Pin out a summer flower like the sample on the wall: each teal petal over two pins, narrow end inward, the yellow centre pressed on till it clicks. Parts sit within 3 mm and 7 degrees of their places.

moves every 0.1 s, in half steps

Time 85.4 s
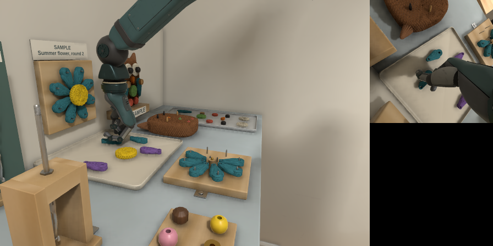C517 R448560403440580507579560490000t557550613i521542563m505540610e527455373

R500520500t500498500
R502520500
R500510500t500499500
Rt500501500
R500500500t500501500
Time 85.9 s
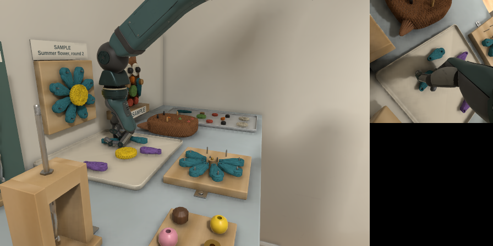C517 R448563403440580507579560491000t557549613i521542563m505540610e527458373

hold
Rt494505500
hold
Rt494504501
Rt494503501
Rt494502501
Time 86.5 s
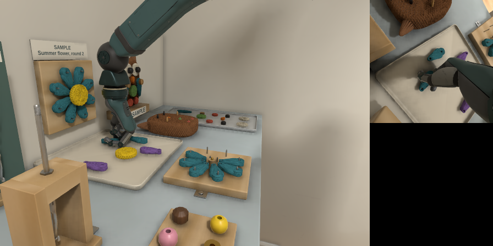C517 R448563403440580507579560491000t551553614i521542563m505540610e527458373

Rt494501501
Rt494501501
hold
Rt494501501
hold
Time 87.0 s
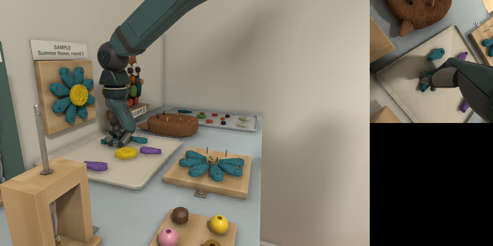C517 R448563404440580507579560491000t546553615i521542563m505540610e527458373

Rm500500499
Rt495502500
hold
hold
R500502500t497502500m500498500
